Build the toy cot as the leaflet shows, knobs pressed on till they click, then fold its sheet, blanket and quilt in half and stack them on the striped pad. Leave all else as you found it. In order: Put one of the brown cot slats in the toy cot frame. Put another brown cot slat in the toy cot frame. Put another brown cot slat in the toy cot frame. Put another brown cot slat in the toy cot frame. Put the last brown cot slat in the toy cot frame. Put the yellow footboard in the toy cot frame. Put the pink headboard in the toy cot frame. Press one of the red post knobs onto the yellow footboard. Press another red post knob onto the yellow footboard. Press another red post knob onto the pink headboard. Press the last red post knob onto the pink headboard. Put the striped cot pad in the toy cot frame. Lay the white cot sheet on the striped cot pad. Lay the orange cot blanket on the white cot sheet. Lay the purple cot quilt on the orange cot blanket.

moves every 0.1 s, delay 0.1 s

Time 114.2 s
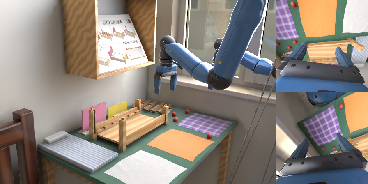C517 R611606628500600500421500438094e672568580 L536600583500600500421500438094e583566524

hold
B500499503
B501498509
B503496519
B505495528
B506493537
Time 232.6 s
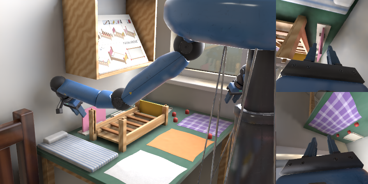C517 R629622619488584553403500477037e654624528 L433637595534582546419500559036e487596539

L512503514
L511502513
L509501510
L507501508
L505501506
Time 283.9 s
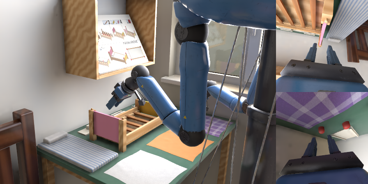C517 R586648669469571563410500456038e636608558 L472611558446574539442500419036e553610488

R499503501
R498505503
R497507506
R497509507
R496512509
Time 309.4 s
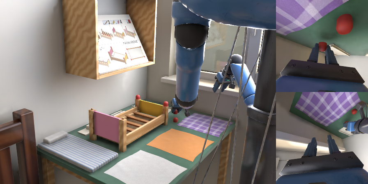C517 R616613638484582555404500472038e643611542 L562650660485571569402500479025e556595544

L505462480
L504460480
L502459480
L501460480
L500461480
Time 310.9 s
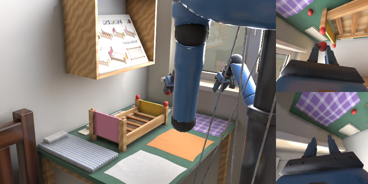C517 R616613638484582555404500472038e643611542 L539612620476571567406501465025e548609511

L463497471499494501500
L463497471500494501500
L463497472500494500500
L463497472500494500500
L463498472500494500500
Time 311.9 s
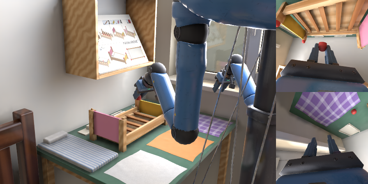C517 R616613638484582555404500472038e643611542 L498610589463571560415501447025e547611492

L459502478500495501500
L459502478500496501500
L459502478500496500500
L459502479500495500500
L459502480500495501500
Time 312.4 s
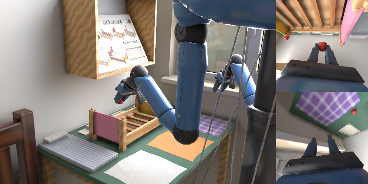C517 R616613638484582555404500472038e643611542 L473611575458571557420501440025e547611493

L460502483500496501500
L463502492500497500500
L466503500499498500500
L472503505
L478502507
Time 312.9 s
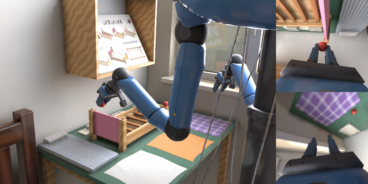C517 R616613638484582555404500472038e643611542 L455613572456571555422500437025e539610500

L484501506
L489500504
L494500501
L498499500
hold
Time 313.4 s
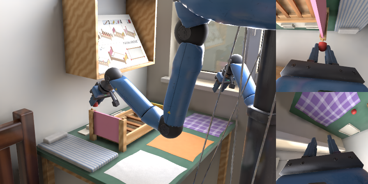C517 R616613638484582555404500472038e643611542 L450613574455571554423500437025e534610502

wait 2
L499501501
L498502503
L496503505
L494504507
L494504507
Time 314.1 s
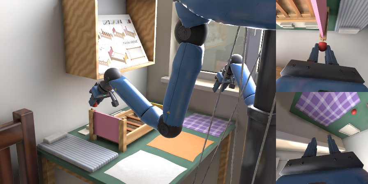C517 R616613638484582555404500472038e643611542 L448614575455571554423500437025e533609503

L494504507
L495504507
L496503505
L497503503
L498502502
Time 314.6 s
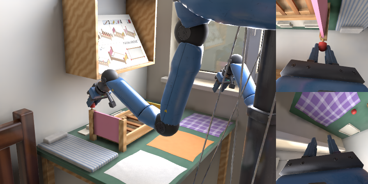C517 R616613638484582555404500472038e643611542 L445617579455571554423500437025e531609505

hold
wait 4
L500500501
L500501501
L499502501
L499502500
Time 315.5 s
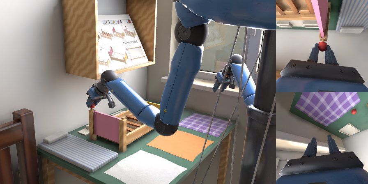C517 R616613638484582555404500472038e643611542 L445618579455571554423500437025e531609505

L500502500
L501502500
L500503500
L500503499
L500504499
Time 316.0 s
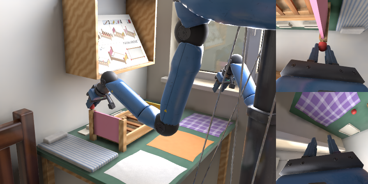C517 R616613638484582555404500472038e643611542 L445619579455571555423500437025e531609505

L500504501
R500500500 L500503500
L500502500
hold
L500501500
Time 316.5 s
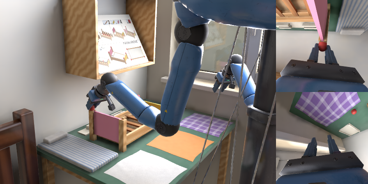C517 R616613638484582555404500472038e643611542 L445620579455571555423500437025e531609505

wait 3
L500502500
L500503500
L500504500
hold
L500505500
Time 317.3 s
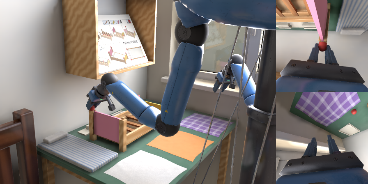C517 R616613638484582555404500472038e643611542 L445620579455570555423500437025e532609504

L500506500
L500507500
hold
L500508500
L500509500
L500510500
L500510500
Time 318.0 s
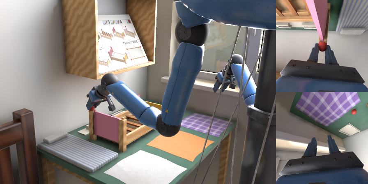C517 R616613638484582555404500472038e643611542 L445621579454570555423500437025e532609504

L500511500
L500511500499500498500
L500512500
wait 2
L500509500
L500506500
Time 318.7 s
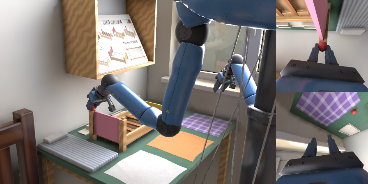C517 R617613638484582555404500472038e643611542 L445621579454569556423500437025e532609504

L500502500
L500500500
L500499500
hold
hold
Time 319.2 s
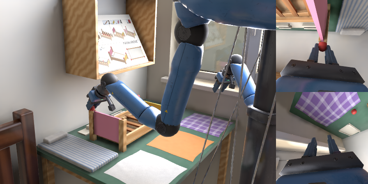C517 R616613638484582555404500472038e643611542 L445621579455571554423500437025e532609504

hold
hold
L500499500500500500513
hold
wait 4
L503495496
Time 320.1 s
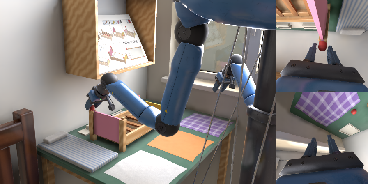C517 R616613638484582555404500472038e643611542 L445620579455571554423500437038e532609504

L507489492
L512485488
L517483487
L527485492500501499500
L537489499499502499500
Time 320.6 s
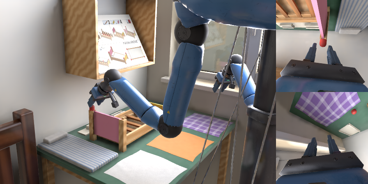C517 R616613638484582555404500472038e643611542 L452613574455571555423500437038e536610501

L542493505498503499500
L545496508498503499500
L546498509499503499500
L546498510499503499500
L544499513499503498500
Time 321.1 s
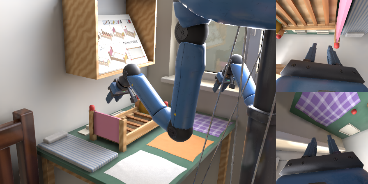C517 R616613638484582555404500472038e643611542 L479610579460573555419500441038e545611495

L543500515498502498500
L542501517498501498500
L541501520498501498500
L540502523
L539503524498500498500
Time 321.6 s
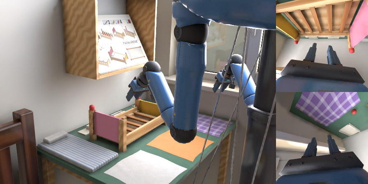C517 R616613638484582555404500472038e643611542 L499611589463576553418500443038e545611496

L539503525498499498500
L539502525498499498500
L539502525498500498500
L539503524498500498500
L539503524498500498500
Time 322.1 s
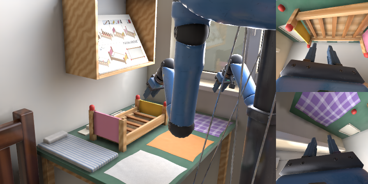C517 R616613638484582555404500472038e643611542 L521612603464579550419500441038e546609509

L539503524498500498500
L539503524498500498500
L539502525498499498500
L539502525498499498500
L538503524497500498500
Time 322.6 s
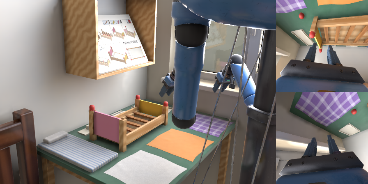C517 R616613638484582555404500472038e643611542 L542614617466582546420500440038e552605524

L535507522498500498500
L532512521498500498500
L526518519498499498500
L521524517
L515532515499499499500
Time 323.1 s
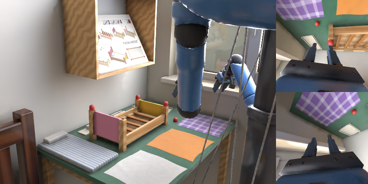C517 R616613638484582555404500472038e643611542 L559621630468585541421500438038e558600535

L509538513498499498500
L506539511
L504536509499500498500
L503530507
L502524505500499499500
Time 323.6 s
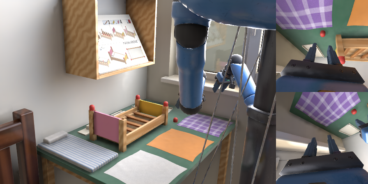C517 R616613638484582555404500472038e643611542 L564641637469587538422500437038e559598538

L502517504
L501511503
L500506501
hold
L500500500499500500500
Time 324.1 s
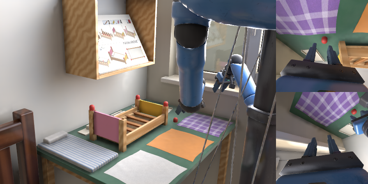C517 R616613638484582555404500472038e643611542 L565648638469587538423500437038e560597539

hold
hold
hold
L499502500
L497505501
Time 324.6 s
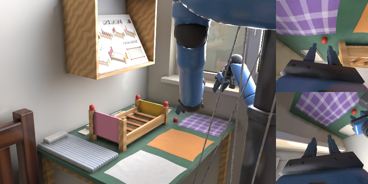C517 R616613638484582555404500472038e643611542 L564649638469588537423500437038e560597540

L495508502
L494510503
L493513504
L492515504
L493514504
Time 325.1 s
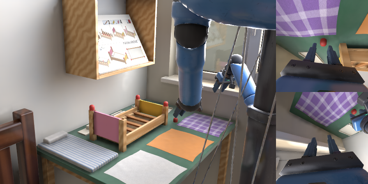C517 R616613638484582555404500472038e643611542 L561655640469588537423500437038e559596541

L495512504
L496511504
L497509503
L498506502
L499504502
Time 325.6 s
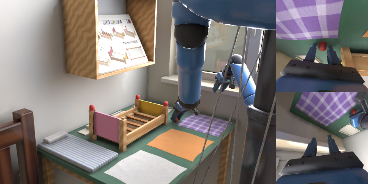C517 R616613638484582555404500472038e643611542 L559661642469588537423500437038e558595544

hold
hold
L500500499
hold
hold
hold
L500500500500500500462
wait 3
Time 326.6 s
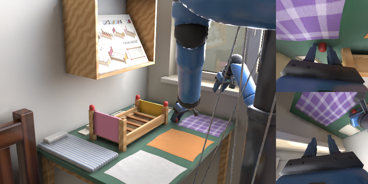C517 R616613638484582555404500472038e643611542 L559662642469588537423500437027e558595544

hold
hold
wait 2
L502493498
L504486496
L506478493
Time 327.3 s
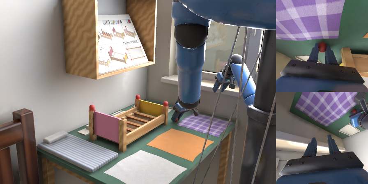C517 R616613638484582555404500472038e643611542 L559659642469588537423500437025e558596543

L506472491
L503467487
L500462484
L497460481
L494461480
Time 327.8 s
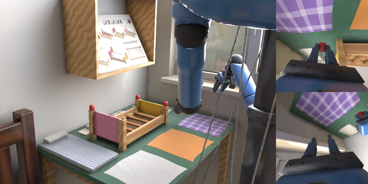C517 R616613638484582555404500472038e643611542 L561639634470587538422500437025e558600535

L490465478500499500500
L486469477500498500500
L482474475500497500500
L478479473499496500500
L474485471499495501500
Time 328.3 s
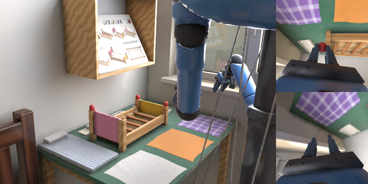C517 R616613638484582555404500472038e643611542 L554624622469587537424501435025e554604527

L470490470500495501500
L468493469500494500500
L467493469499493500500
L466493468499494501500
L466494468500494501500
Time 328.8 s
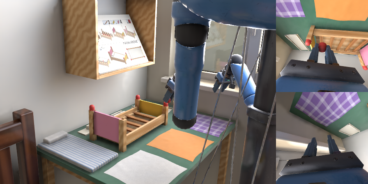C517 R616613638484582555404500472038e643611542 L536618602465588533432500427025e549608515

L467494469500493500500
L467494468500493500500
L467494468500494501500
L467494468499494501500
L467494469499493500500
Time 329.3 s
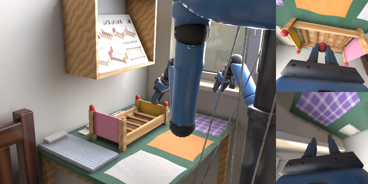C517 R616613638484582555404500472038e643611542 L518615584461588529441501419025e546610502

L467495469500493500500
L466496469500494501500
L466497469500494501500
L466498469500493501500
L467499469499493501500
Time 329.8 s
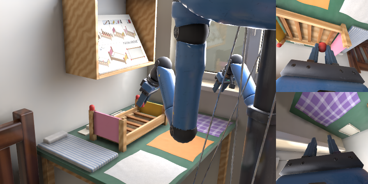C517 R616613638484582555404500472038e643611542 L502613568459588525450501413025e547611493

L470501471499495500500
L472502475500496500500
L477503479
L483504483
L488503488
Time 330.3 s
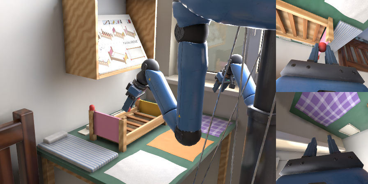C517 R616613638484582555404500472038e643611542 L487614552457588522456501410025e550610488

L491502491
hold
L499500499
hold
hold
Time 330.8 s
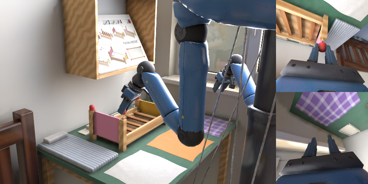C517 R616613638484582555404500472038e643611542 L485615550457588521457500410025e551610488

hold
L500501500
L499503500
L499505500
L500505500
L500505500
L500505500
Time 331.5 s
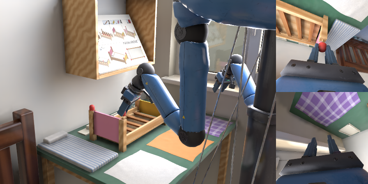C517 R616613638484582555404500472038e643611542 L484618550457588521457500410025e553610487

L500505500
L500504500
L500503500
L500503500
L500503500
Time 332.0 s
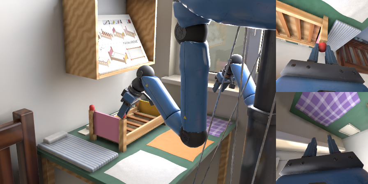C517 R616613638484582555404500472038e643611542 L484620550457588521457500410025e554610485

L500502500
L500503500
L500504500
L499503500
L500502500
